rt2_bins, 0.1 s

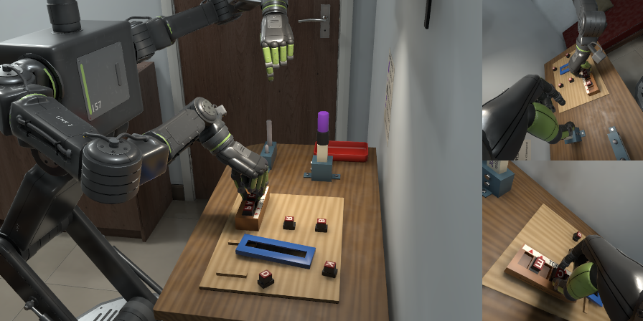R 449 4 61, 1 0 -100, 99 13 1, 6, tips 15 31 124, 16 58 125, 6 45 63, -10 43 56, -22 41 51. L 427 217 283, 0 1 -100, -34 94 1, 20, tips 15 -22 124, 15 -71 125, 7 -43 74, -10 -40 66, -21 -39 60. Base. Camera 807 -883 625, -35 82 -44, 93 37 -5

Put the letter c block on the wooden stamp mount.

0 128 128 127 128 128 128 255 128 128 128 128 128 128 128 128 128 128 128 128 128 128 128 128 128 128 128 128 128 203 128 128 128 128 128 128 128 128 128 128 128 128 128 128 128 128 128 128
